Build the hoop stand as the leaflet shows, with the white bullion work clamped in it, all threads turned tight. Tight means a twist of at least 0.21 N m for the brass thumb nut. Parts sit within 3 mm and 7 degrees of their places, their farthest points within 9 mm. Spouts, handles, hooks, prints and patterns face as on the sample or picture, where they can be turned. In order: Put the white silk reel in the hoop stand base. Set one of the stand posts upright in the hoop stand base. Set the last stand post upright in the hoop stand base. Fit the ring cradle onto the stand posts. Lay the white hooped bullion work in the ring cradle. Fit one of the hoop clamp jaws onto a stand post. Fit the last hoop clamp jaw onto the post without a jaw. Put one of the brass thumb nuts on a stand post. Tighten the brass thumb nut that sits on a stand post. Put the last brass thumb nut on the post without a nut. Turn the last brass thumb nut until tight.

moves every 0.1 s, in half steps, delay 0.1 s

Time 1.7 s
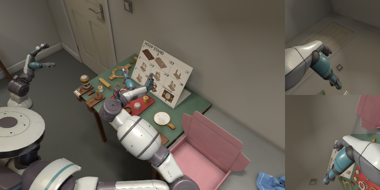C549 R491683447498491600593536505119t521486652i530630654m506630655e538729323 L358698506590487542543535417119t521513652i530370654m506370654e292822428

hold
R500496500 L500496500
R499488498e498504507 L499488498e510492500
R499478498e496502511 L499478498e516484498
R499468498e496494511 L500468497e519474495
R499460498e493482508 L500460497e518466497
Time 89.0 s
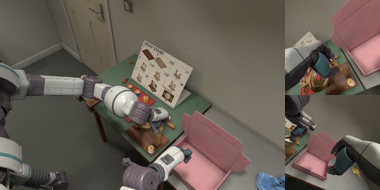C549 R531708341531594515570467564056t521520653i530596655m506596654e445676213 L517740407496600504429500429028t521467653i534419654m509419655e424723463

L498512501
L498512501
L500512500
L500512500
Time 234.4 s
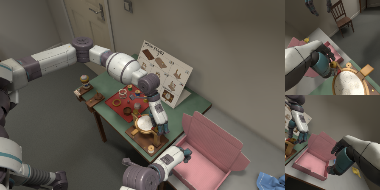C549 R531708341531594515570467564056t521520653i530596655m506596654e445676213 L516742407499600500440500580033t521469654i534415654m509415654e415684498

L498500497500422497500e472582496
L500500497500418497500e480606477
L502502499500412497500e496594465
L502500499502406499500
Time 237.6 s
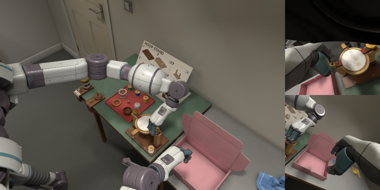C549 R531708341531594515570467564056t521520653i530596655m506596654e445676213 L516742406499600499574501567020t521461653i534420654m509420654e438689467

L500498500503530500500
Lt499489497
hold
hold
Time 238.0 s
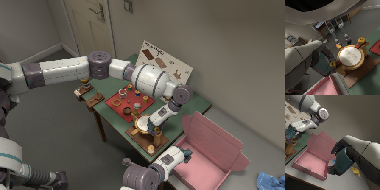C549 R531708341531594515570467564056t521520653i530596655m506596654e445676213 L516742406499600501585501552020t521461653i534420654m509420654e443681462

hold
hold
hold
L499496498
Lt501490497i499505499
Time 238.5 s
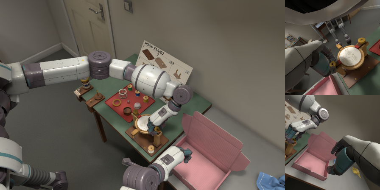C549 R531708341531594515570467564056t521520653i530596655m506596654e445676213 L516742406499600501585501552020t521461653i534420654m509420654e443681462

hold
hold
hold
L500498500500502500500t500493498i499503499m500504499
L500498500500500500500t500498500i500501500m500501500
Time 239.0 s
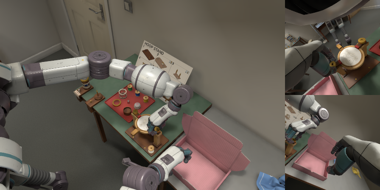C549 R531708341531594515570467564056t521520653i530596655m506596654e445676213 L516742406499600501585501552021t521462653i534420655m509420654e443681462

L500498500500484500500t500501500i500499500m500499500
L500500500500460500500
L498500501500432500500i500499500m500499500e462514559
L498500504500412500500t500501500i500499500m500499500
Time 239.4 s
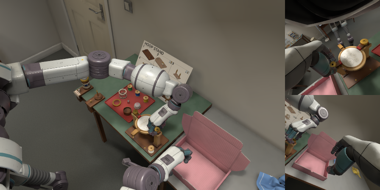C549 R531708341531594515570467564056t521520653i530596655m506596654e445676213 L516742406499600501575500566024t521464653i534419655m509419654e440683467

L498498504499400498500t500504500i500496500m500496500e433516596
L497502502497398500500t500504500i500495500
L498498501496398498500t500504500i500497500e420508596
L498498501498400497500
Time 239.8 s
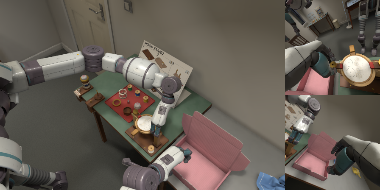C549 R531708341531594515570467564056t521520653i530596655m506596654e445676213 L516742406498600501526499597030t521466653i534416655m509416655e430685481

L497498500498406497500t501501500e433476576
L496502498498412497500e444464562
L497500500498420497500
L498500501498426497500
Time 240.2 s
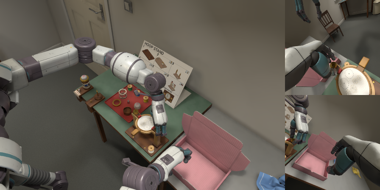C549 R531708341531594515570467564056t521520653i530596655m506596654e445676213 L516742406499600500462499592033t521468653i534415655m509415655e418681495

L497502500499432498500e474490525
L498502497499430498500e477534513
L499502496500426497500e479584499
L499504498500422497500e483618481
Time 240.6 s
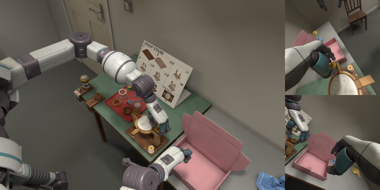C549 R531708341531594515570467564056t521520653i530596655m506596654e445676213 L515741406499600499422500563033t521468653i534415655m509415655e412679501

L500502500502416499500e496612465
L500502500502408499500
L500500497503402498500
L500500497506400498500t500499500i500502500m500501500
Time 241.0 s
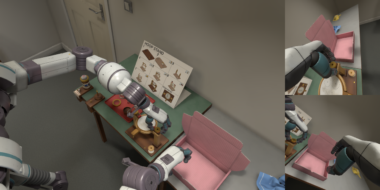C549 R531708341531594515570467564056t521520653i530596655m506596654e445676213 L515742406500600498401500511033t522468653i534415655m509415655e411699495

L500502497504414499500t500496500i500505500m500505500e550524437
L502502499504434499500t500495500i500506500
L500502500504460499500i499506500m500505500
L497502500503482500500t500496500m500504500
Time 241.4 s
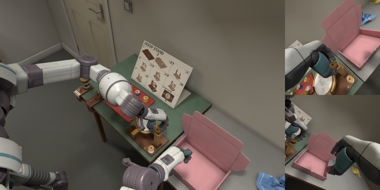C549 R531708341531594515570467564056t521520653i530596655m506596654e445676213 L516741406502600499411501454026t522465653i534419655m509418655e419705484

L500500503503510500500t500498499i499502499m500502499
L500500503501534502500t501492498i500503499m500504498
L500502503501562502500t501487496i499506498m499506497e465476549
L498500501498586501500
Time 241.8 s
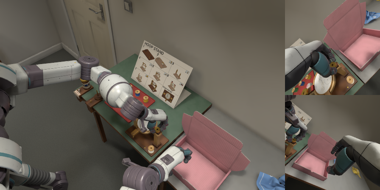C549 R531708341531594515570467564056t521520653i530596655m506596654e445676213 L515742406502600500408502460022t522464653i534422654m509420654e418704487

L500500503498598501500t500487497i499506498m500506498
L500500503497598500500t500488497e459468551
L501498502497592500500
L501498502497586500500m500507498e486456531
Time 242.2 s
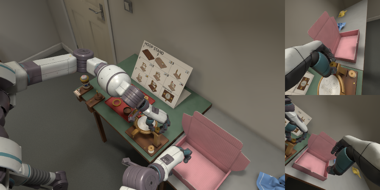C549 R531708341531594515570467564056t521520653i530596655m506596654e445676213 L515742406501600500401501516021t522463653i533422654m509420654e411699495

L501498502496582501500
L502498503496578501500
L501500502497578502500
L501498502498580501500
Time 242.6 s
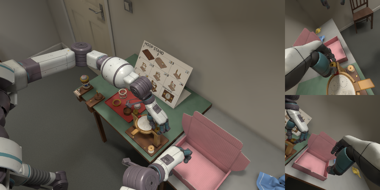C549 R531708341531594515570467564056t521520653i530596655m506596654e445676213 L515742406500600500425501567021t522463653i534422654m509421654e411692498

L503498500498584501500
L502500499498586501500
L502500499498592501500e564498439
L502500499500598503500
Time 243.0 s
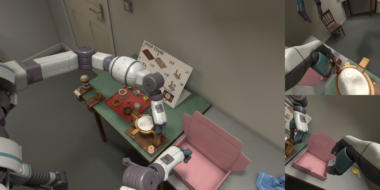C549 R531708341531594515570467564056t521520653i530596655m506596654e445676213 L515742406500600499480501598021t522463653i534422654m509421654e420694489

L502498499500602503500
L502500496500604503500e582466410
L503498498501604502500
L502498499501598502500e571456408
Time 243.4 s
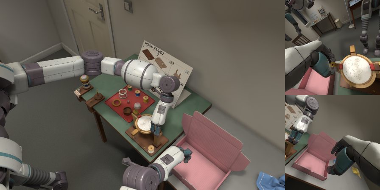C549 R531708341531594515570467564056t521520653i530596655m506596654e445676213 L516742406499600499548501588021t522463653i534422654m509421654e435689473

L499500498502582503500e556460425
L499496498504560502500e540454447
L499498498503532500500
L500496500501512502500
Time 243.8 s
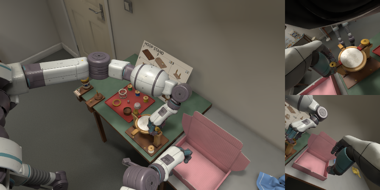C549 R531708341531594515570467564056t521520653i530596655m506596654e445676213 L516742406499600500584501554021t522463653i534422654m509421654e443682462

Lt498488497
hold
hold
Lt500494499i500502500m500503499
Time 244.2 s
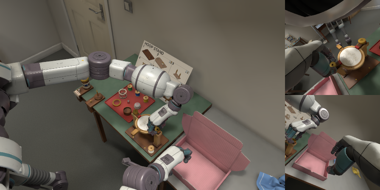C549 R531708341531594515570467564056t521520653i530596655m506596654e445676213 L516742406498600500585501552021t521463653i534422654m509421655e443682461

L500500500500502500500t501500500i500499500m500501500
L500500500500490500500t501500500m500499500
L500500500500470500500t501501500i500499500e486500528
L500500503502444499500i500499500m500499500
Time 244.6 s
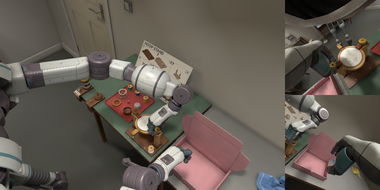C549 R531708341531594515570467564056t521520653i530596655m506596654e445676213 L516742406498600501583501556024t522464653i534421654m509419655e443682461

L500500503502420499500t500501500i500498500m500498500
L498500504499404498500t500504500i500496500m500496500e435522592
L497500502498398497500
L497498502498398497500e421510598
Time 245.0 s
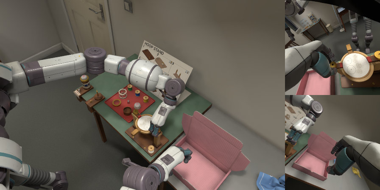C549 R531708341531594515570467564056t521520653i530596655m506596654e445676213 L516742406498600501533499594030t522468653i534417654m509416655e431685479

L497498500496398498500t500501500i500499500
L500498500496402498500i500499500e428490580
L500500500498410497500e441466568
L497500500498418497500
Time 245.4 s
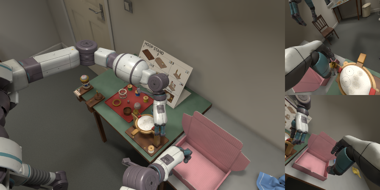C549 R531708341531594515570467564056t521520653i530596655m506596654e445676213 L516742406498600500467499594033t522469653i534416654m509415655e419682494

L497500500498424497500
L497500500498428497500
L499498498500432497500e476510518
L498500497500430497500e477564503
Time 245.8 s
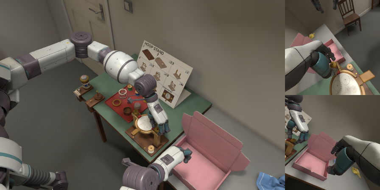C549 R531708341531594515570467564056t521520653i530596655m506596654e445676213 L515742406500600499429500571033t522469653i534416654m509415655e414677500

L499502496500424497500e480610487
L500502497500416497500e488620471
L500502500502410499500
L502500499503404498500
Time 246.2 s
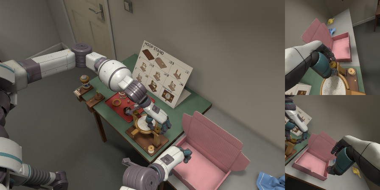C549 R531708341531594515570467564056t521520653i530596655m506596654e445676213 L515742406500600498403501525033t522469653i534416654m509415655e410694498

L502496499503400498500
L499502496503408498500t500497500i500503500m500504500
L500500497504426499500t500495500i500505500m500506500
L502500499504448499500
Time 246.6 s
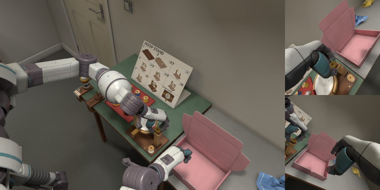C549 R531708341531594515570467564056t521520653i530596655m506596654e445676213 L515742406502600498408501462030t522467653i534417655m509417655e417704488

L500500500503472500500t500496500i500505500m500504499
L498500501503498500500t500499500i499500500m500502499
L500500503503524500500t501493498i499502499m499504498e489486521
L500500503501552502500t501488497i499504499m499506498
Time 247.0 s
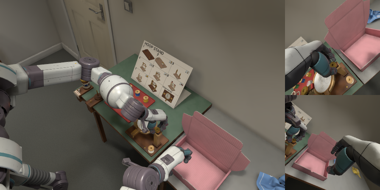C549 R531708341531594515570467564056t521520653i530596655m506596654e445676213 L515742406502600500414501450024t522465653i533421655m509420655e421706482

L500500503500578500500t501487496i500505498m499507497
L498500501498594501500t500488497i499507499m500508498e447470563
L500500503497598500500t499488497i499506498m500508497
L501498502497596500500
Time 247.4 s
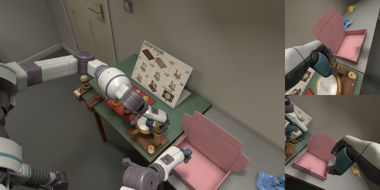C549 R531708341531594515570467564056t521520653i530596655m506596654e445676213 L515742406501600501400501501021t523463653i533422654m509421655e414701492

L501500502496588501500e481460535
L501498502496582501500
L502498503496578501500
L501498502496578501500
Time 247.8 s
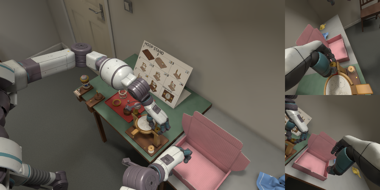C549 R531708341531594515570467564056t521520653i530596655m506596654e445676213 L515742406501600500418500557021t523463653i533422654m509421654e410694498

L503498500498580501500
L503498500498582501500
L502498499498584501500e546502458
L502498499498590501500
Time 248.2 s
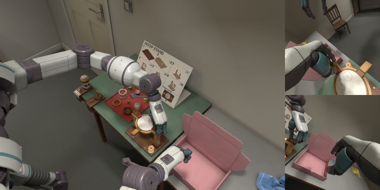C549 R531708341531594515570467564056t521520653i530596655m506596654e445676213 L515742406500600499460501592021t523463653i533422654m509421654e414693495

L502498499500596503500
L502500499500602503500t498487497m500507498e578488418
L502498496500602503500e582470413
L502498496500602503500e581458408
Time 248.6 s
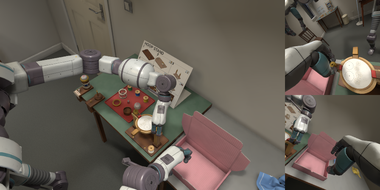C549 R531708341531594515570467564056t521520653i530596655m506596654e445676213 L516742407500600499533501594021t522463653i533422654m509421655e430691479

L500498497502602503500
L502498499501590502500e563464417
L500498497501570502500t499488496i500504499e547456439
L500498500504542502500
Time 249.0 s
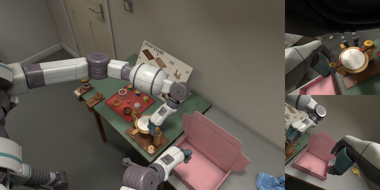C549 R531708341531594515570467564056t521520653i530596655m506596654e445676213 L516742406499600499581501559021t522463653i533422654m509421655e441684464

L500498500503520500500t498489497
L497500500t498491497i499504499m500507497
hold
L500498500t499490497
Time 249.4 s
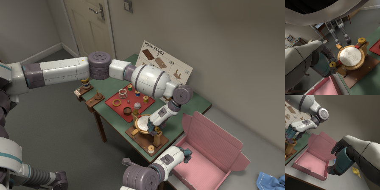C549 R531708341531594515570467564056t521520653i530596655m506596654e445676213 L516742406499600500586501552021t521463653i534422654m509421655e443682462

hold
hold
Lt499490498m500506498
Lt500495499i500501500m500503499
L500498500500482500500t500501500i500499500m500499500e492496513
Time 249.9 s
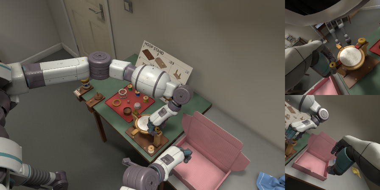C549 R531708341531594515570467564056t521520653i530596655m506596654e445676213 L516742406499600501586501552022t521464653i534422654m509421655e443682461

L500498500500460500500
L500498503500432500500t500501500i500499500
L498502504500412500500t500501500i500499500m500499500e446520584
L498502504499400498500t500502500i500498500m500498500
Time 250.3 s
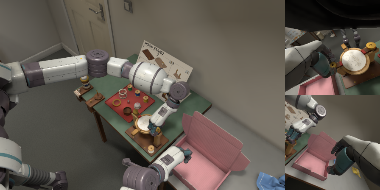C549 R531708341531594515570467564056t521520653i530596655m506596654e445676213 L516742406498600501564500577024t521465653i534421654m509420655e440683467

L500500503499398498500t500503500i500497500m500497500e425512600
L498498501498398497500
L498498501498400497500t500501500i500498500m500498500
L497498500498406497500i500498500m500498500e431480575
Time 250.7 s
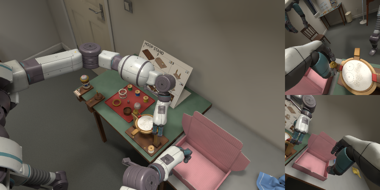C549 R531708341531594515570467564056t521520653i530596655m506596654e445676213 L516742406499600501500499600030t521468653i534418654m509417655e427685485

L498500501498412497500e444460562
L498498501498420497500i500498500
L497502500498426497500
L499502498498432497500t501501500e474488525
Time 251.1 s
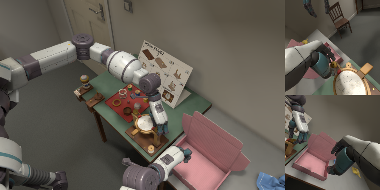C549 R531708341531594515570467564056t521520653i530596655m506596654e445676213 L515742406499600500439500579032t521468653i534416654m509415655e415678499

L499500498499432498500e477532513
L498502497499428498500e478584497
L498502497502422499500e483620481
L500500500503414498500e495612466
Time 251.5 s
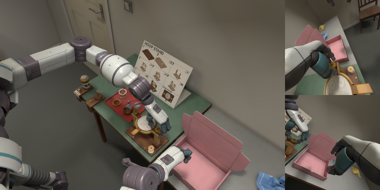C549 R531708341531594515570467564056t521520653i530596655m506596654e445676213 L515742406500600498412501547033t521469653i534416654m509415655e411684500

L500502500503408498500
L502500499503402498500
L500500497503400498500m500502499
L500502497504414499500t500496500i500503500m500505499e551524438
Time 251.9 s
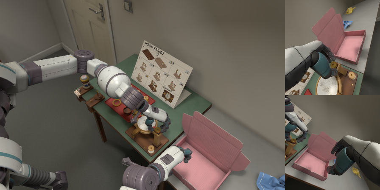C549 R531708341531594515570467564056t521520653i530596655m506596654e445676213 L515742406501600498403501477033t521469653i534416654m509415655e415703490

L502500499504434499500m500505500
L501500502504460499500i500504500m500504500
L498502501503482500500t500497500i500504500m500504500
L498500501503510500500t500502500m500500499
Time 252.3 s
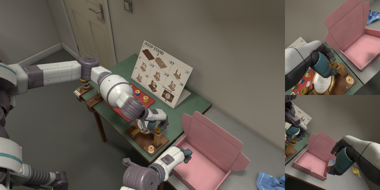C549 R531708341531594515570467564056t521520653i530596655m506596654e445676213 L516742406502600499415502447026t522466653i534419654m509420654e420705483

L498500501501534502500t500501500i500499500m500501500
L500502503501562502500t500495499i499500500m500502499e465476549
L498500501500584500500t501489498i499503499m500505499
L500500503498596501500t501486497i499506499m500506498
